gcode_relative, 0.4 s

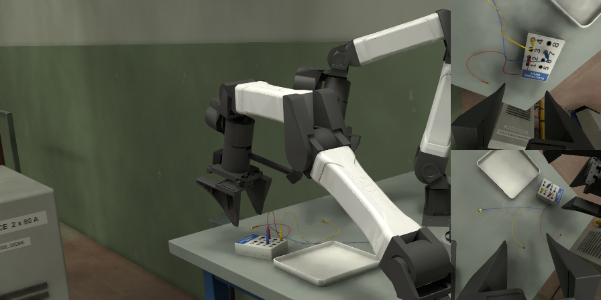R 284 -176 145, 17 39 -91, 94 23 27, 75. L 426 -51 72, 23 -12 -96, 37 93 -3, 75. Camera 9 1286 491, 31 -93 -20, -95 -30 -9

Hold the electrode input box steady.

T2 G91 G1 X-11.0 Y22.0 Z-35.6 A4.1 B4.6 C0.6 S75.0
